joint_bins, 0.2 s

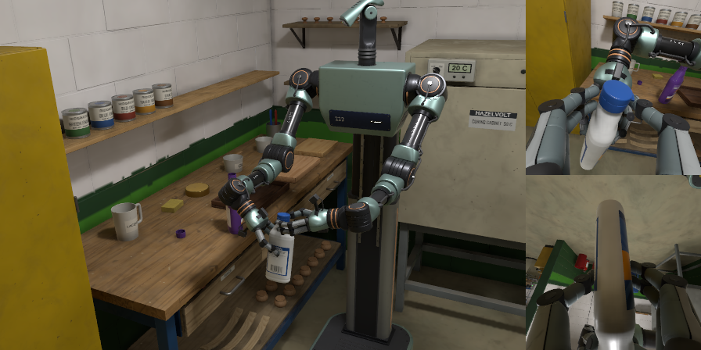R joints 38 2 55 -130 88 -8, 634 -88 177, 9 74 -67, -98 -4 -18, 39, tips 0 -29 145, 12 27 147, -12 27 146. L joints 37 -9 53 71 -81 7, 617 -77 269, 7 -98 -20, -99 -9 8, 40, tips 0 28 145, 12 -27 146, -12 -30 147. Torso joints 914. Camera 1876 537 947, -82 -45 -35, -46 89 -4

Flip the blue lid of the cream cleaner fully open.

128 128 128 128 128 128 48 128 128 128 128 128 128 128 128 128 128 128 129 128 128 129 39 128 117 122 128 136 125 128 138 124 128
